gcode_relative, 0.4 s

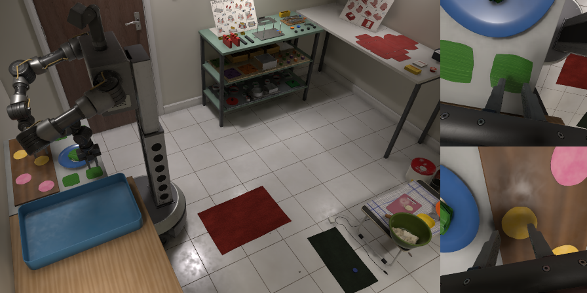R 486 -5 68, -1 0 -100, 99 15 -1, 47. L 245 190 54, 0 -1 -100, -100 -3 0, 28. Base. Camera 185 1646 1376, -31 -67 -67, -91 42 1

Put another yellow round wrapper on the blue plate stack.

T1 G91 G1 X8.6 Y-2.3 Z-0.9 A-0.3 B-0.2 C-4.6 S47.1
